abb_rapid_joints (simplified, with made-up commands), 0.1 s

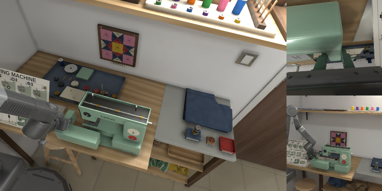R joints 50 28 114 73 31 -112, 375 -234 101, 64 1 -77, 1 100 2, 33. Torso joints 441. Base. Camera -12 -622 892, 64 5 -77, 22 -97 12
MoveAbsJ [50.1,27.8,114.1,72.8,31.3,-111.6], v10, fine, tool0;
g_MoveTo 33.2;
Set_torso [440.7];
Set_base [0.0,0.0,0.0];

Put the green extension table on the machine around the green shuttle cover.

MoveAbsJ [51.8,29.1,112.5,71.9,32.1,-112.6], v150, fine, tool0;
g_MoveTo 0.4;
